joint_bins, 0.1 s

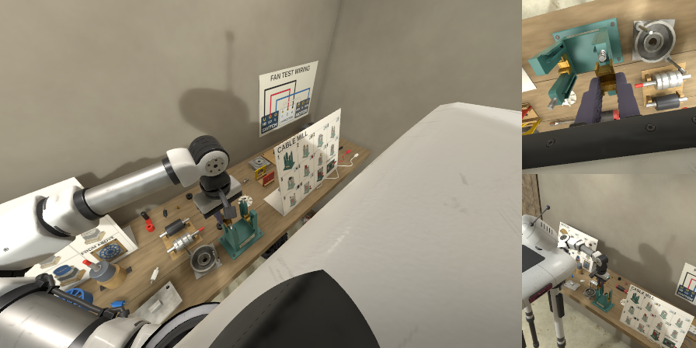R joints -39 98 74 137 73 95 79, 511 -158 169, 2 1 -100, -2 100 1, 19. Torso joints 662. Base. Camera 232 -54 608, 54 -48 -69, -66 -75 0

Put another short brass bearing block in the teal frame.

128 128 129 128 129 128 128 23 128 128 128 128
